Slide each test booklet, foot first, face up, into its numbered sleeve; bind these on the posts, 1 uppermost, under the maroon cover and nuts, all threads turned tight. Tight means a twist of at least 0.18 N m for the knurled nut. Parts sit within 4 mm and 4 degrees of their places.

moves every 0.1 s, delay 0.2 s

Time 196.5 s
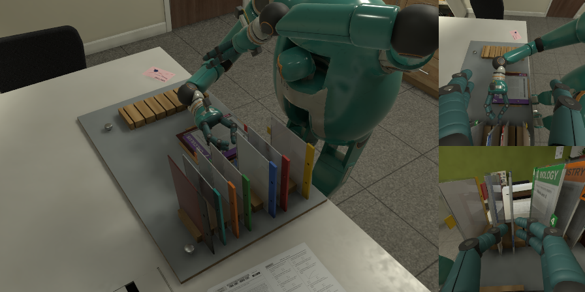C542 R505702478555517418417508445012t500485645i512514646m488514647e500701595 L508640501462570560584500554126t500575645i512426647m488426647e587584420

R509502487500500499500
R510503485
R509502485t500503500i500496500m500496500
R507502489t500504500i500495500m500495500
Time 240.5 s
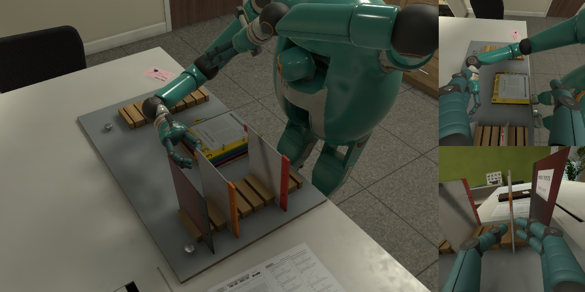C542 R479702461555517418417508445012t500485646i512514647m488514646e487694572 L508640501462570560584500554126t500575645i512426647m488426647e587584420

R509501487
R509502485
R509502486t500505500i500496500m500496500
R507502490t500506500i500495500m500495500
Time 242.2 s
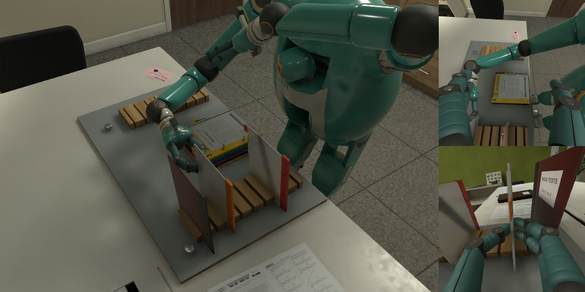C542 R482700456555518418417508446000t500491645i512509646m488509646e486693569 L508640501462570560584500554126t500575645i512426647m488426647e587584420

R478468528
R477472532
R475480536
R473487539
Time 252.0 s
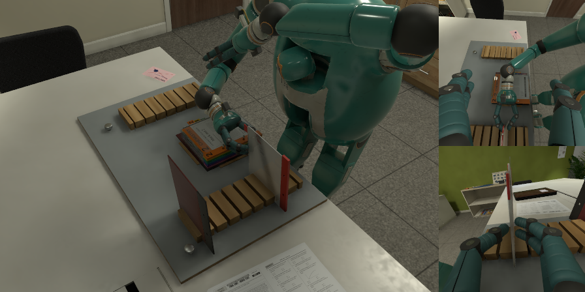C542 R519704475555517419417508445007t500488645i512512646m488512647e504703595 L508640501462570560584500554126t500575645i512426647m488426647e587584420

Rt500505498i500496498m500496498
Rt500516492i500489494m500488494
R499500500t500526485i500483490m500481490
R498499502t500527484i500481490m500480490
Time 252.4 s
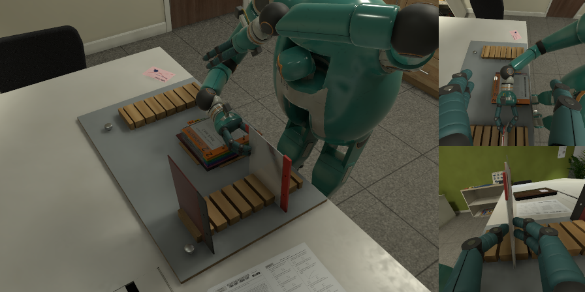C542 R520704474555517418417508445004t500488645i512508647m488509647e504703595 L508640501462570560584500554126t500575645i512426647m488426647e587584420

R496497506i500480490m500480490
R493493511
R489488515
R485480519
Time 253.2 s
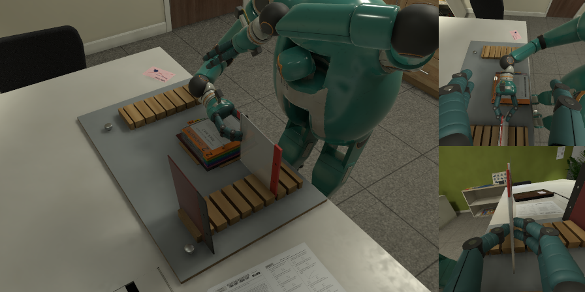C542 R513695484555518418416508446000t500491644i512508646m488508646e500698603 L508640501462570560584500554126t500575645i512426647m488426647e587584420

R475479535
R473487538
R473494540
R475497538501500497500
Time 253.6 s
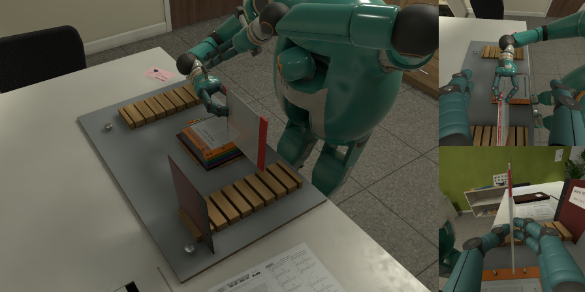C542 R502683498555518418417508446000t500491644i512508646m488508646e497690614 L508640501462570560584500554126t500575645i512426647m488426647e587584420

R477497534503500494500
R482498527506500490500
R488500519510500485500
R493500513513500480500
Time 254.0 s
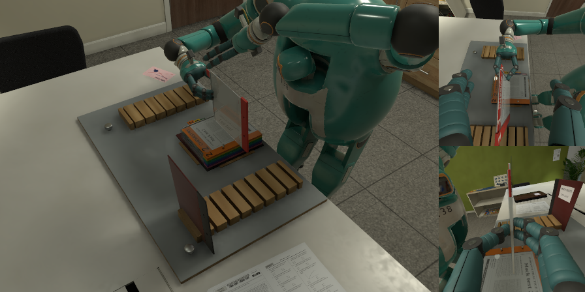C542 R491680515556517419417513446000t500491644i512508646m488508646e500684624 L508640501462570560584500554126t500575645i512426647m488426647e587584420

R496501509514500478500
R496502508514500477500i500479488
R497503508515501477500
R497507508515501477500
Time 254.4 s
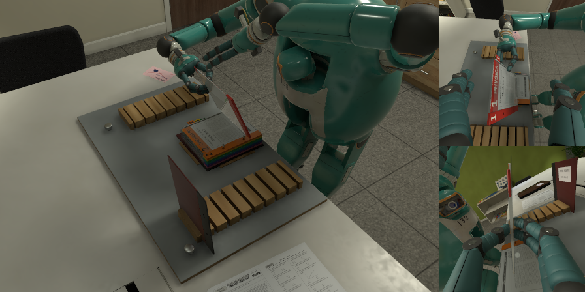C542 R488680522560516422425544452000t500491644i512508646m488508646e498679627 L508640501462570560584500554126t500575645i512426647m488426647e587584420

R497511508514500477500
R497515507514500477500
R497518507515501478500e495494501
R497520508515501478500e498498500
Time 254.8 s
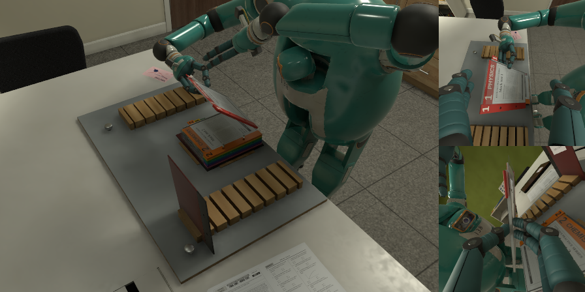C542 R486683525564512424446577466000t500491644i512508646m488508646e496675628 L508640501462570560584500554126t500575645i512426647m488426647e587584420

R497520508514501478500e503509496
R497519507513500480500e503510495
R498520506512500481500e501507495
R498518505509500485500e503509495
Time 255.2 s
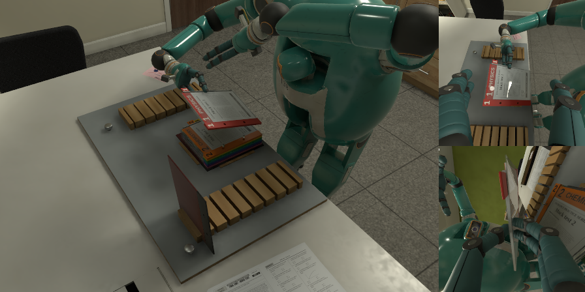C542 R485691529566506425476596487000t500490644i512508645m488508646e495675628 L508640501462570560584500554126t500575645i512426647m488426647e587584420

R499517503507500490500i500480490e506513493
R500515502504500494500e505512494
R500511501e503507496
R500509500
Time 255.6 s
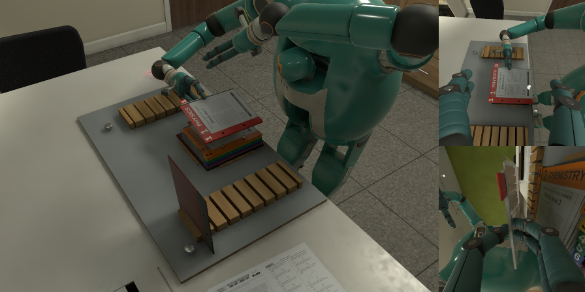C542 R484700531567503426499600502001t500490645i512508645m488508646e497679625 L508640501462570560584500554126t500575645i512426647m488426647e587584420

R499504499500500500500
R500502500
hold
R500500500
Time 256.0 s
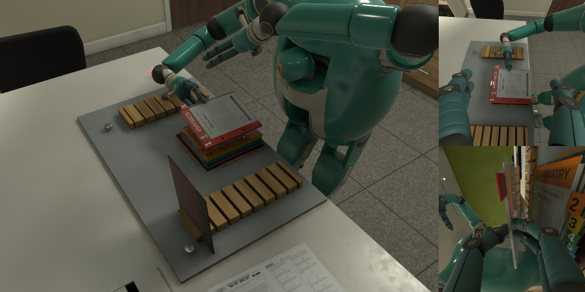C542 R484704531567502426501600503001t500490645i512508645m488508646e497681624 L508640501462570560584500554126t500575645i512426647m488426647e587584420

R500500500
hold
hold
R500502500500500499500
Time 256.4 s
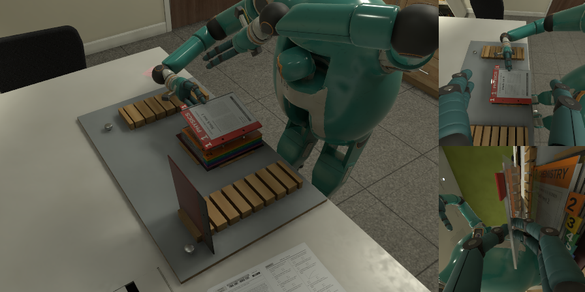C542 R484704531567502426500600504001t500490645i512508645m488508646e497681624 L508640501462570560584500554126t500575645i512426647m488426647e587584420

R501504500
R501507500500500498500
R500509500
R500511500i500481491m500481491
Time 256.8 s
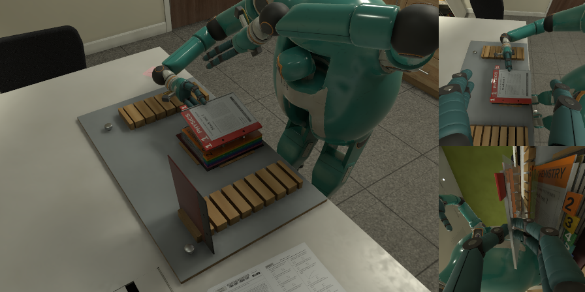C542 R484705531567502426501600504001t500490645i512508645m488508646e497682624 L508640501462570560584500554126t500575645i512426647m488426647e587584420

R500511500500500500500
R500509500
R500506500
hold
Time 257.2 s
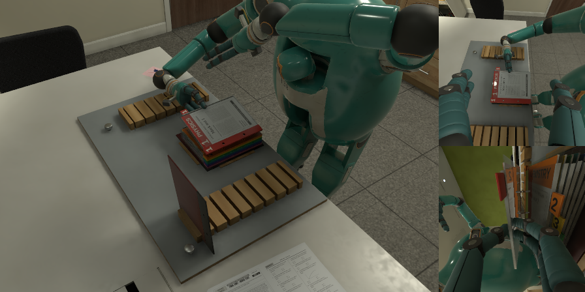C542 R484710531567502426502600504001t500490645i512508645m488508646e498684622 L508640501462570560584500554126t500575645i512426647m488426647e587584420

hold
R500500500
hold
Rt500527483
R500501500500500500500
R500502500502500501500t500521488i500486493m500486493
R500503500504500504500t500507497i500495498m500495498
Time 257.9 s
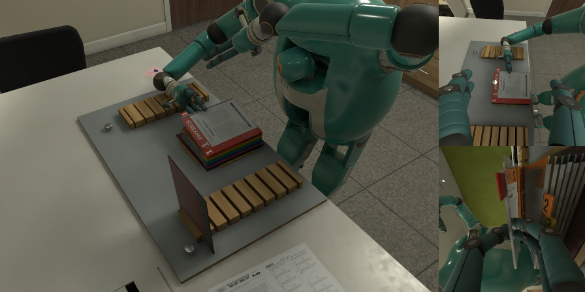C542 R484711531567502426502600505001t500490645i512508645m488508646e498685621 L508640501462570560584500554126t500575645i512426647m488426647e587584420

R500503500507499507500t500499500i500501500m500501500
R500502500510499509500t500498500i500502500m500502500
R501501499511499510500t500497500i500503500m500502500
R502501498511499511500
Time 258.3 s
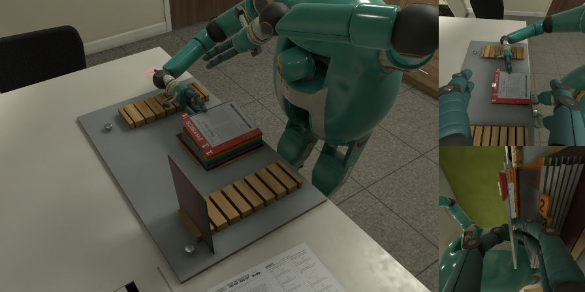C542 R484713531567511427496599511003t500489645i512509646m488509646e497682623 L508640501462570560584500554126t500575645i512426647m488426647e587584420

R501501498512500511500t500499500m500501500
R501500499512500510500
R501500499510499510500
R500500499507499508500m500499499
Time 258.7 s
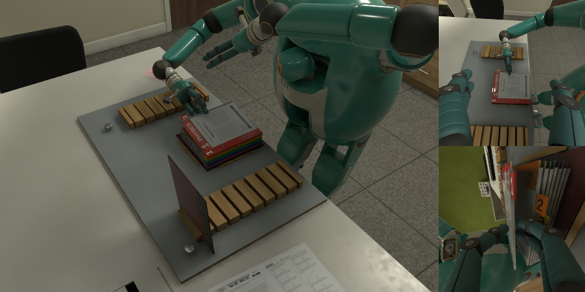C542 R484714531564534431480594528008t500486645i512512646m488512646e493674627 L508640501462570560584500554126t500575645i512426647m488426647e587584420

R500500500505500504500i500499500
R500500500502500502500
hold
R500500500500500500500
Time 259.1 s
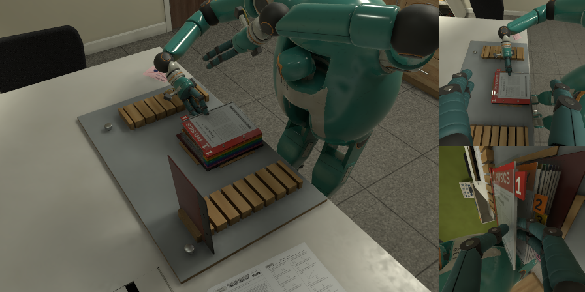C542 R484714531560549437469587539009t500486645i512512646m488512646e490668628 L508640501462570560584500554126t500575645i512426647m488426647e587584420

hold
R500500501
R497500504m500498500
R494499508
R491494513
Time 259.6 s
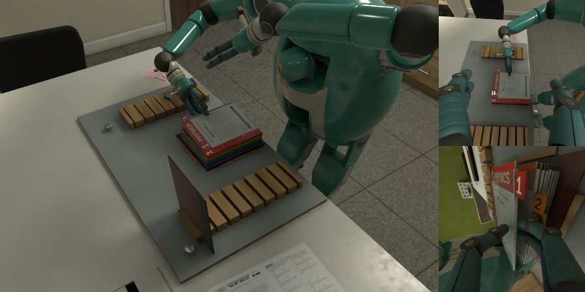C542 R484715531560550437469587539008t500486645i512512646m488512646e490668628 L508640501462570560584500554126t500575645i512426647m488426647e587584420

R489488516
R489480511498499502500m500500499
R490475501496498504500t500499500i500501500m500502500
R489477483491497508500i500502500m500503501
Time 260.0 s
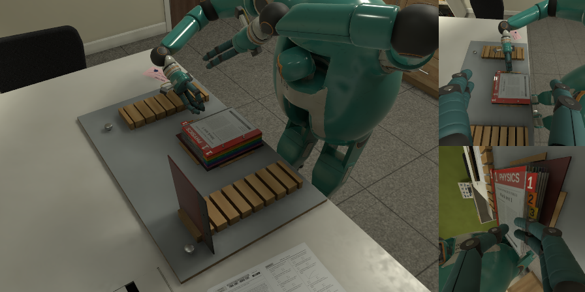C542 R480711537559550437468587539008t500486645i512512646m488511646e490664630 L508640501462570560584500554126t500575645i512426647m488426647e587584420

R487481467485495512500m500503501
R486485457482494515500
R486487453481494516500t500499500
R486487453481493516500
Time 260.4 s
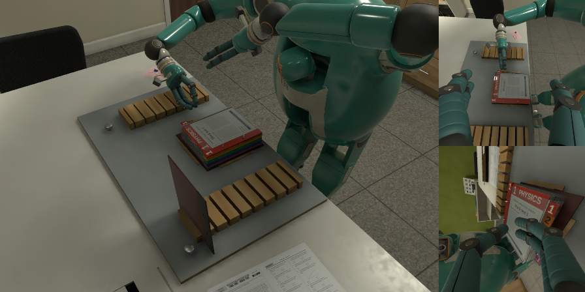C542 R475701527556547432454586521010t500485645i512513646m488513646e488665628 L508640501462570560584500554126t500575645i512426647m488426647e587584420

R486488453481493517500
R486489452481494516500
R487491452481495516500
R490497452482495515500
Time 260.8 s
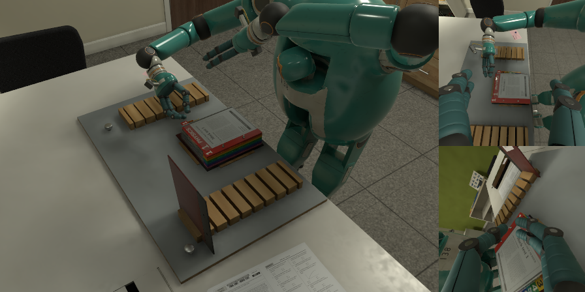C542 R469695506553540425433574492012t500485645i512514646m488514646e482675612 L508640501462570560584500554126t500575645i512426647m488426647e587584420

R493503451483495514500
R495507450484495514500
R496509450485495514500
R496509450485496513500
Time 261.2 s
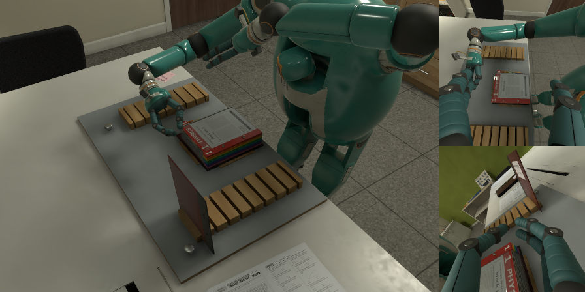C542 R465695484552531420421552468012t500485645i512514646m488514646e479683593 L508640501462570560584500554126t500575645i512426647m488426647e587584420

R496509450485496513500
R495509452485496513500
R496508456486496512500
R498506467490497509500
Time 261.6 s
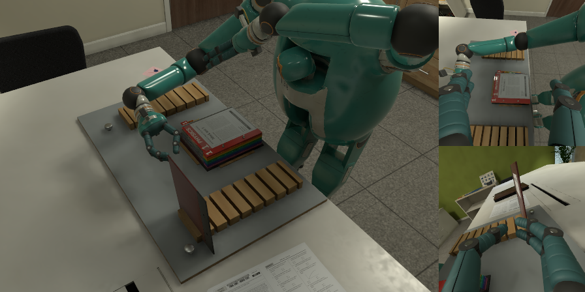C542 R463698462554522418416526452012t500485645i512514646m488514646e480687570 L508640501462570560584500554126t500575645i512426647m488426647e587584420

R498504480494498506500
R498503491497499504500
R499501496
hold
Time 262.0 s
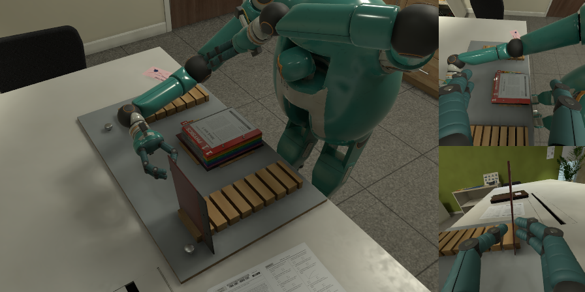C542 R462701449555517419417509445012t500485645i512514646m488514646e481684552 L508640501462570560584500554126t500575645i512426647m488426647e587584420

hold
hold
R501501498
R503501495
R507502490
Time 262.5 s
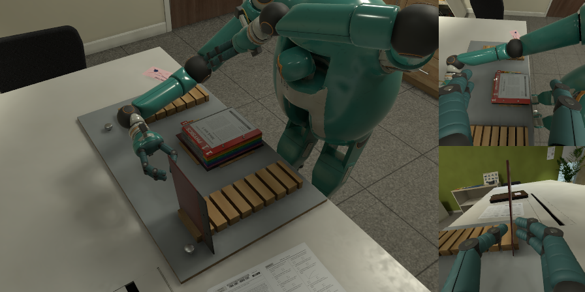C542 R462701448555517418417508445012t500485645i512514646m488514646e481683551 L508640501462570560584500554126t500575645i512426647m488426647e587584420

R510503486
R511503484
R510503485t500503500i500497500m500497500
R508502489t500504500i500496500m500496500
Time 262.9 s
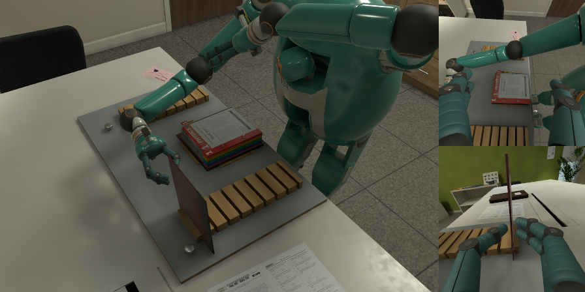C542 R465702444555518418417508445012t500485645i512514646m488514646e482683548 L508640501462570560584500554126t500575645i512426647m488426647e587584420

R505502493t500504500m500496500
R502501497t500504500i500496500m500496500
Rt500504500i500496500m500496500
Rt500499500i500496500m500496500
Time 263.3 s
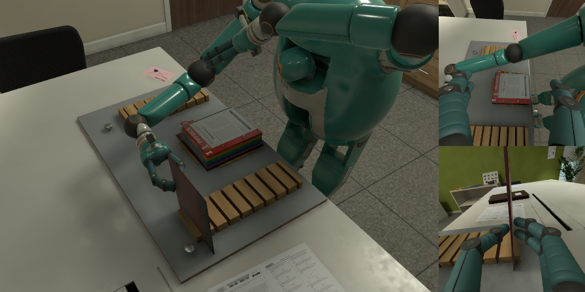C542 R468703439555518418417508445005t500488645i512510646m488511646e484683544 L508640501462570560584500554126t500575645i512426647m488426647e587584420

Ri500496500m500495500
Rt500510495i500494497m500493497
R498499502t500522489i500487493m500487493
R496497505t500530483i500482490m500481489
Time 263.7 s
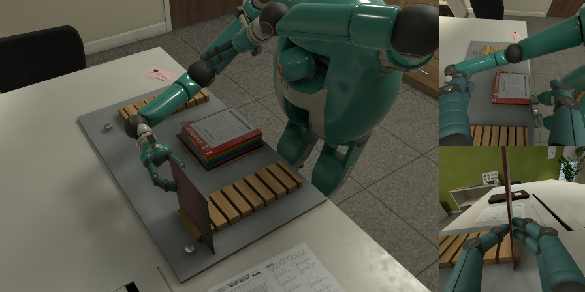C542 R469703439555518418417508445002t500488646i512507647m488507647e484683544 L508640501462570560584500554126t500575645i512426647m488426647e587584420

R493492511t500527484i500481490m500481489
R489487515i500480489m500480489e491498515
R485480520e488495519
R482473523e487493520
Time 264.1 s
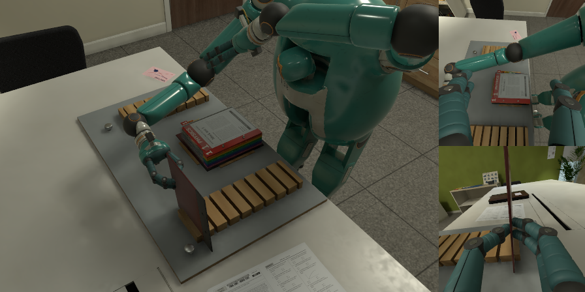C542 R467701441555518418416508446000t500492644i512506646m488506646e483683546 L508640501462570560584500554126t500575645i512426647m488426647e587584420

R480468527
R479468529
R477472532
R475479535
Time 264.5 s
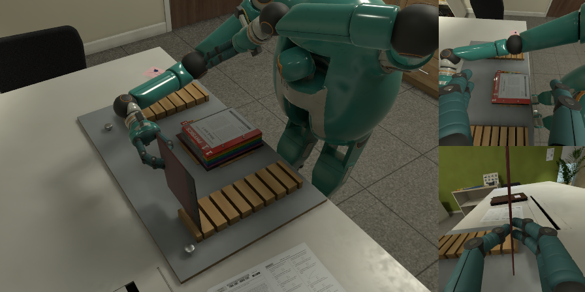C542 R459690451555518418416508446000t500492644i512506646m488506646e477681555 L508640501462570560584500554126t500575645i512426647m488426647e587584420

R473488539
R473493541
R478496541501500497500
R485496539503500494500
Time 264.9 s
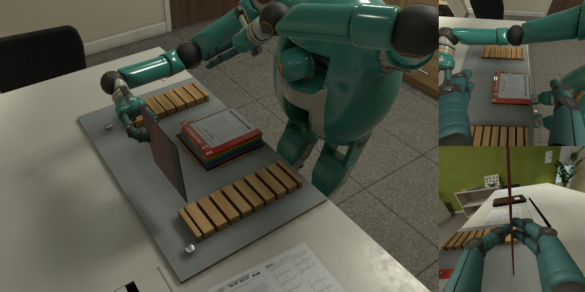C542 R448681467555518418416508446000t500492644i512506646m488506646e472676564 L508640501462570560584500554126t500575645i512426647m488426647e587584420

R498498536506500490500
R511498534510500485500e503503534
R522500532513500481500
R529500530515500478500
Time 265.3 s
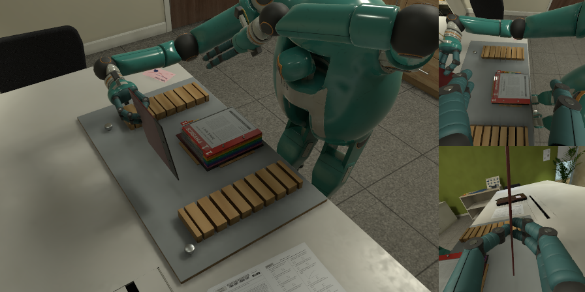C542 R442679484556517419417518447000t500492644i512506646m488506646e471675575 L508640501462570560584500554126t500575645i512426647m488426647e587584420

R532501529515500477500
R531503529515500477500
R530507529515501477500
R531510529515501477500
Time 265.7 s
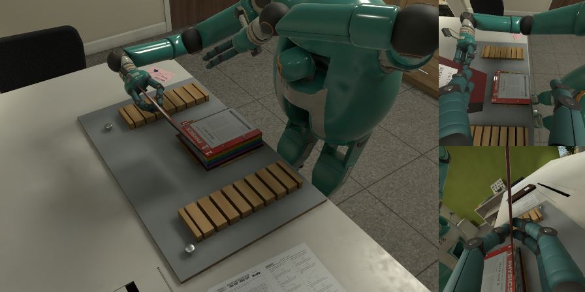C542 R454679498561517422428553456000t500492644i512506646m488506646e475678592 L508640501462570560584500554126t500575645i512426647m488426647e587584420

R531514528515500477500
R530517528515500477500e517498533
R530519528515500478500
R529519528515500479500
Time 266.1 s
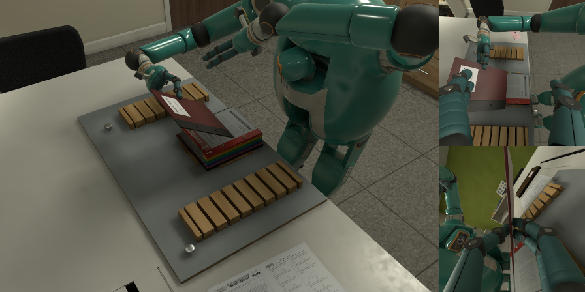C542 R467684511565513425452583473000t500492644i512506646m488506646e483679608 L508640501462570560584500554126t500575645i512426647m488426647e587584420

R528519527514500479500
R526519524512500481500
R520519519509500485500
R514517513507500490500
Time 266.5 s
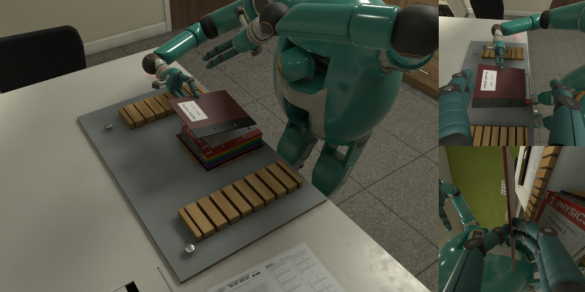C542 R480692523567508427482598495000t500492644i512506646m488506646e491678621 L508640501462570560584500554126t500575645i512426647m488426647e587584420

R508515507504500495500
R503512503501500498500
R501509501500500499500
R500505500
